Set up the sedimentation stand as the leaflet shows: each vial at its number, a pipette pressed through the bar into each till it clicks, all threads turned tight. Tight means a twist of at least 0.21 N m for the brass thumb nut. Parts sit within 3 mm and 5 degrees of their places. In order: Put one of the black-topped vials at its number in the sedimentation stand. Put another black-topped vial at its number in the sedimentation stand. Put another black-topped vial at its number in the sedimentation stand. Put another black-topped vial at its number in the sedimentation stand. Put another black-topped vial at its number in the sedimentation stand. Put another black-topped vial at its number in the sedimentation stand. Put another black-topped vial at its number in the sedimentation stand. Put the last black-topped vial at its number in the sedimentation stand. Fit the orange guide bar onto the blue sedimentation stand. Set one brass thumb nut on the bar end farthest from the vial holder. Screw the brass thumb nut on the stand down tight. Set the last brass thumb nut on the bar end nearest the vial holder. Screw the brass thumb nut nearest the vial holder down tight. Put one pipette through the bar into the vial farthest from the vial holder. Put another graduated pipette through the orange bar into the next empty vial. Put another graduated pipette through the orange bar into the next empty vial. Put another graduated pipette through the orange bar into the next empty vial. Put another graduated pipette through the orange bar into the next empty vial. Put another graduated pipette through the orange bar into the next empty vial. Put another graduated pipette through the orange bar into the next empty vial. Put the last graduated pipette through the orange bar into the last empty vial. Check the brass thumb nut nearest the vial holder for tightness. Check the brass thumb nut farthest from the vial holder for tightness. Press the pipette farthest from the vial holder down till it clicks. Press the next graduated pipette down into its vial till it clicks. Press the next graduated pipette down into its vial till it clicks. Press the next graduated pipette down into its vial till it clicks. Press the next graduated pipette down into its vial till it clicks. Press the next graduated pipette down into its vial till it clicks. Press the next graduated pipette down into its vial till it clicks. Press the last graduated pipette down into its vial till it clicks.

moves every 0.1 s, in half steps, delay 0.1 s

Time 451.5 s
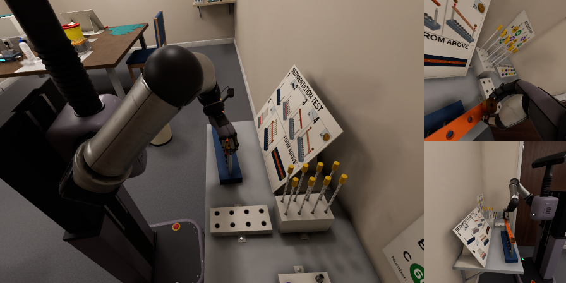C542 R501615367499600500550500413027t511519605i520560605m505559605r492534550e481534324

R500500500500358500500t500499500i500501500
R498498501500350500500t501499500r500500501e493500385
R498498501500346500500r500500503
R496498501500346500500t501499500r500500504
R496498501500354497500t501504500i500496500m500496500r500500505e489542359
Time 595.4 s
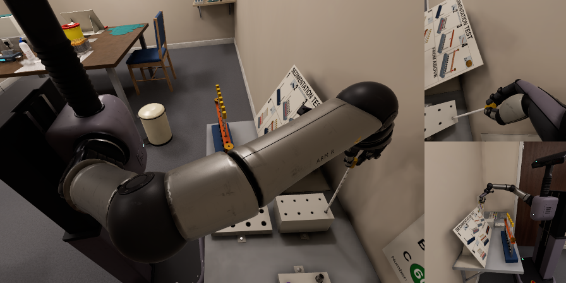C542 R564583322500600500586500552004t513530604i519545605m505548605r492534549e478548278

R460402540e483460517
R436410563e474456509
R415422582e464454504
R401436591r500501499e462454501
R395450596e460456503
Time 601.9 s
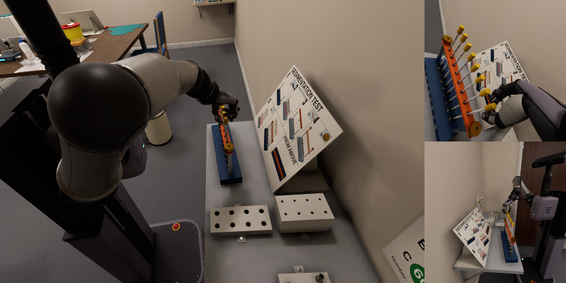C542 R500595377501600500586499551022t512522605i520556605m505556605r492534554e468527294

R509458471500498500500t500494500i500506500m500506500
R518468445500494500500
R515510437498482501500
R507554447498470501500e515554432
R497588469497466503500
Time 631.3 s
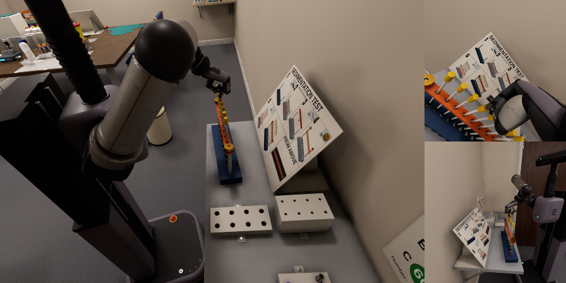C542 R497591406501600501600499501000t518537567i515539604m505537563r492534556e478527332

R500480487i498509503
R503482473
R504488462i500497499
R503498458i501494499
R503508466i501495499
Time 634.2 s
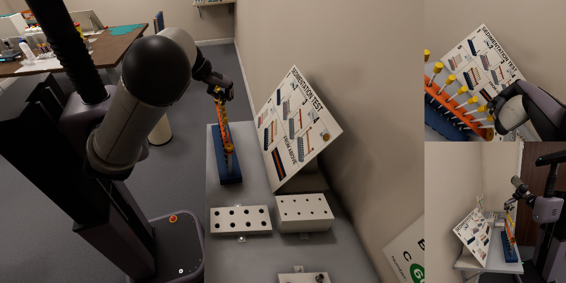C542 R499589391500600500600500501000t518537567i515541605m505537563r492534556e477528317

R499524498
R498526501i500499500
R497530500
R498532501i499503501
R498534501
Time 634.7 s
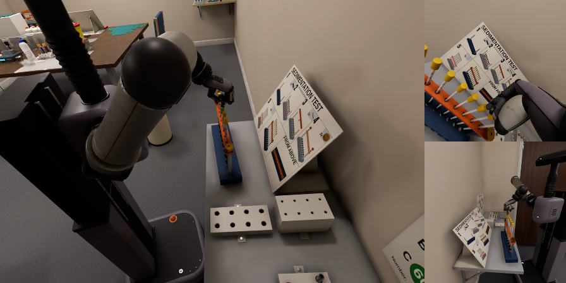C542 R499591391502600501600498501000t518537567i515536603m505537563r492534556e478529316

hold
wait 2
R496522501i498508503
R496508501i498509503
R496494501i498510503e500500500
R497482500i498508503e499500496
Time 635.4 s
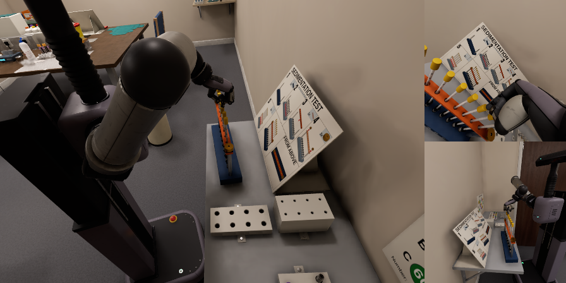C542 R499591390501600501600499501000t517537567i515538604m505537563r492534556e478529316

R501480489i498508502
R500482476i499504501
R501490465i500498499
R500498460
R501508467
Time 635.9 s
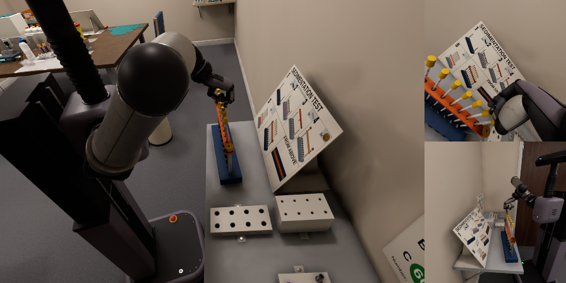C542 R499589387500600500600500501000t518537567i514544605m505537563r492534556e477529313

R500516479i500498500
R499522490
R499524498i500498500
R500526500
R498530501
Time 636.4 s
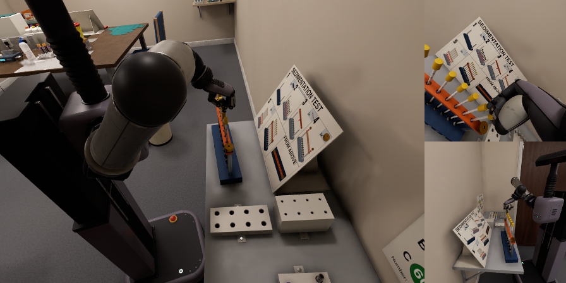C542 R500591383501600501600499501000t518537567i515539604m505537563r492534556e476530309

R498532501
R497534500
Ri500502501
Ri499505502
hold
hold
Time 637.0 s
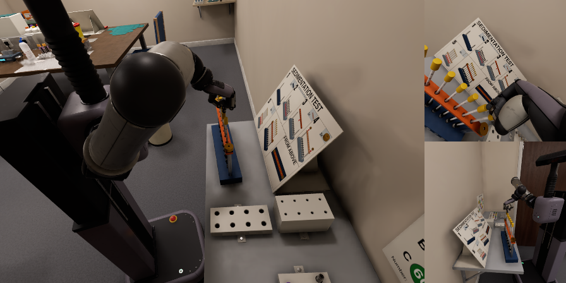C542 R500591383502600502600498501000t517537568i515537603m505537563r492534556e477531308

R496522501i499506502
R496510501i499507502e507504505
R497496503i499505502
R497484500i499505502
R501480489i499505502
R502482475i499504501
R503488463i500499500
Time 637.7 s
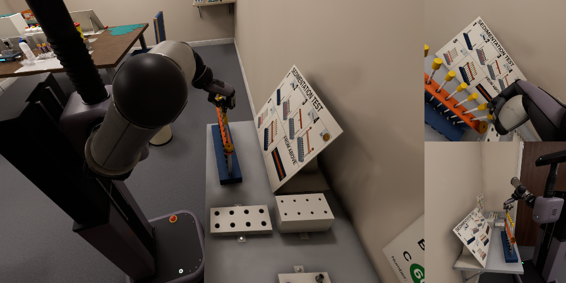C542 R500590383500600500600500501000t518537567i514542605m505537563r492534556e476531308

R502498459
R503508466i500497499
R500516479
R501522492i500499500
R499524498
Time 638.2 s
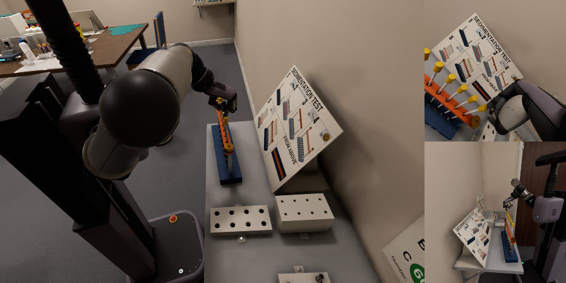C542 R500590376500600500600500501000t518537567i514540605m505537563r492534556e475533301

R500526500e513510502
R498528501
R500532500
R498534501i500503501
hold
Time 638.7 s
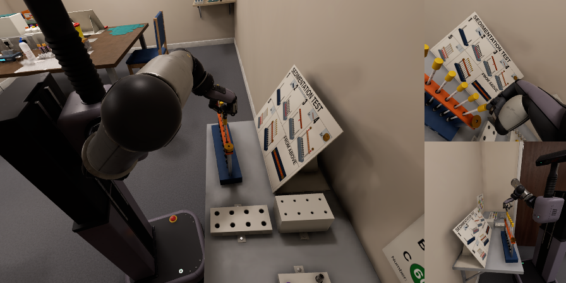C542 R501592376502600501600498501000t517537568i515536603m505537563r492534556e476534300

hold
R497532503i499505502
Ri499506502
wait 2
R497520503i498508503
R498508501
R498494501
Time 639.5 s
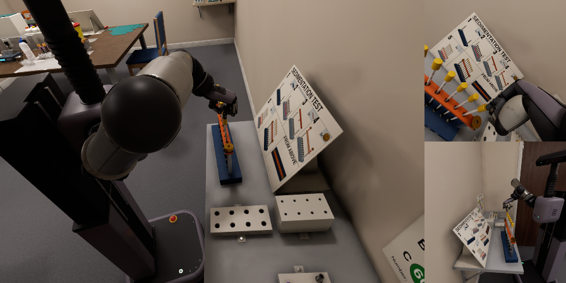C542 R500592376502600502600498501000t517536568i515536603m505537563r492534556e475534300

R498480501i498508502
R494462500i498509502
R484442500i499505501
R457426500i500501500e472482492
R429418500i500499500e474484494
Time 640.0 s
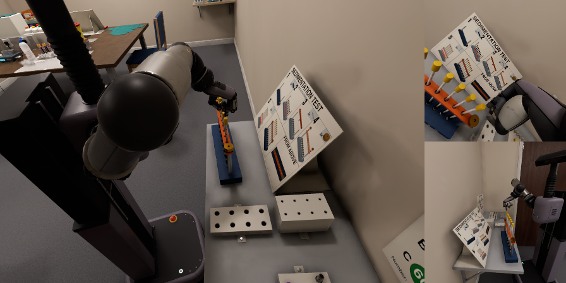C542 R500587375500600500600500501000t518537567i514542605m505537563r492534556e474533300

R402420500i500499500e473482497
R382428501e470478502
R374440501e475476511
R375450502e475474517
R396462502
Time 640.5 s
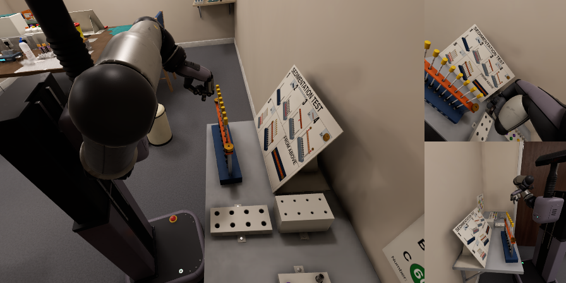C542 R481572375501600500600499501000t518537567i514541605m505537563r492534556e467528300

R420474503
R450484503
hold
hold
hold
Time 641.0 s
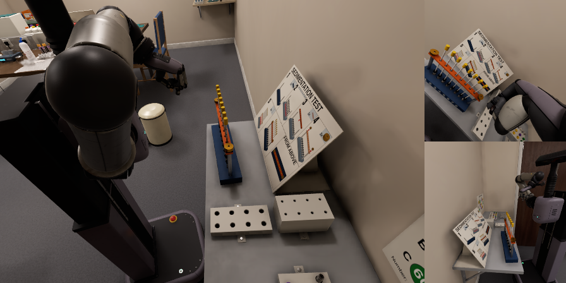C542 R468568375501600500600499501000t518537567i514541605m505537563r492534556e464525302

hold
hold
hold
R501500504
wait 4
Rt500500502i500502501
Rt499499515i499514503m499501510r500499504
Rt497484532i500532503m498512529r499501521
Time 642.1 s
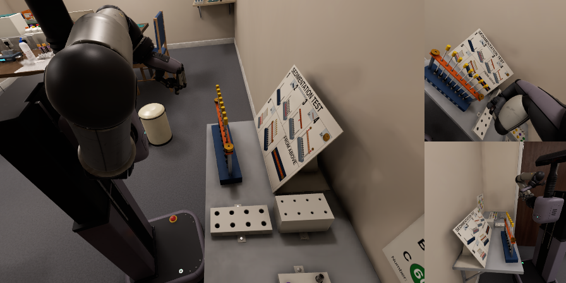C542 R468568375500600500600500501000t517537568i514541605m505537563r492534556e464525302

Rt496464535i502539501m498531540r498523542
Rt496455522i503536497m499549532r497546542
Ri504524496m500538516r499554525
Rt499481498m500524502r500534507
Rt500493498m500511499r500518499
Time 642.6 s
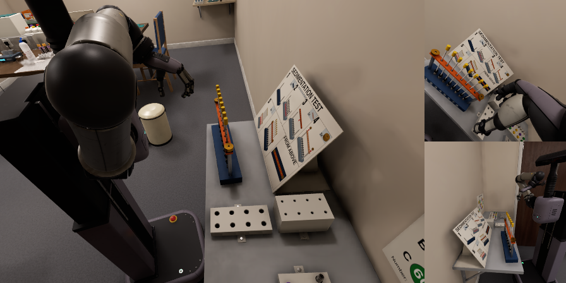C542 R468568375500600500600500501071t513496605i516583606m503578606r489571603e464525302

Rr500508499
Rr500505499
hold
hold
hold
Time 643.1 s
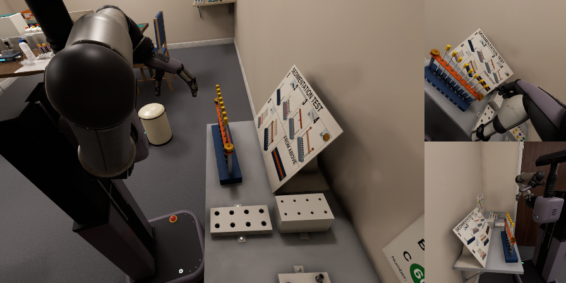C542 R468568375500600500600500501081t513490603i518589604m503589605r490590602e464525302

hold
hold
hold
hold
hold
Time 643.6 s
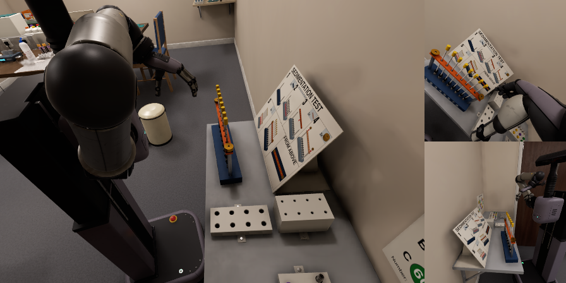C542 R468568375500600500600500501081t513490603i518589604m503589605r490590602e464525302

done
